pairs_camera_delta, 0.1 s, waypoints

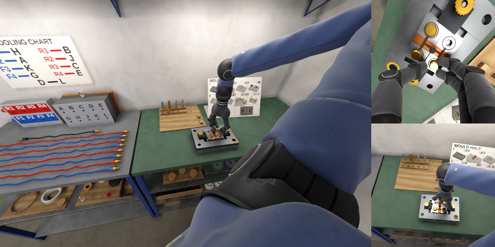R 203 28 778, 5 75 66, -64 -49 60, 19, tips 0 -24 176, 15 19 177, -15 17 176. Base. Head -44 40. Camera 609, 0 -76 -65

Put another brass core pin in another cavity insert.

position x=+0 y=+0 z=+0 grip=+3 thumb thumb_x=+0 thumb_y=-2 thumb_z=+1 index index_x=+0 index_y=+2 index_z=+0 middle middle_x=+0 middle_y=+0 middle_z=+1 | base forward=+0 left=+0 turn_left=+0.0 | head pan=+0.8 tilt=+0.1
